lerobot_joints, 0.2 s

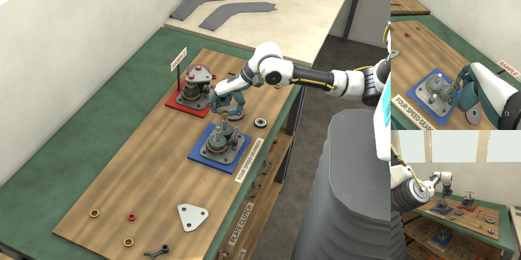R joints -8 29 115 32 -65 15, 412 -301 134, 0 21 -98, 100 1 0, 11, tips 18 28 107, 18 63 108, 6 45 63, -10 43 56, -22 41 51. Torso joints 440. Camera 301 711 1074, 14 -70 -70, -98 -20 1
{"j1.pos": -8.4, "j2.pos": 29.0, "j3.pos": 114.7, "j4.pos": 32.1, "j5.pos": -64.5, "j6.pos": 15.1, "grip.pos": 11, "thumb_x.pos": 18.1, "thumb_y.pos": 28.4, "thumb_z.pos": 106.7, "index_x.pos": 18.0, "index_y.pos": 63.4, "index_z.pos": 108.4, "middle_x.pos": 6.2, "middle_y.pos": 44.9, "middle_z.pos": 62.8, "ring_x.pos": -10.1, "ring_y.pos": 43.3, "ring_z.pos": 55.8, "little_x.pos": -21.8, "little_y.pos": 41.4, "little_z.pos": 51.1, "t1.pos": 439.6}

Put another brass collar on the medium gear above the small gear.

{"j1.pos": -8.2, "j2.pos": 27.8, "j3.pos": 113.0, "j4.pos": 31.7, "j5.pos": -63.5, "j6.pos": 13.7, "grip.pos": 0, "thumb_x.pos": 18.0, "thumb_y.pos": 34.1, "thumb_z.pos": 103.5, "index_x.pos": 19.0, "index_y.pos": 54.0, "index_z.pos": 104.0, "middle_x.pos": 6.3, "middle_y.pos": 44.9, "middle_z.pos": 62.8, "ring_x.pos": -10.2, "ring_y.pos": 43.6, "ring_z.pos": 55.6, "little_x.pos": -21.4, "little_y.pos": 41.4, "little_z.pos": 51.2, "t1.pos": 439.6}
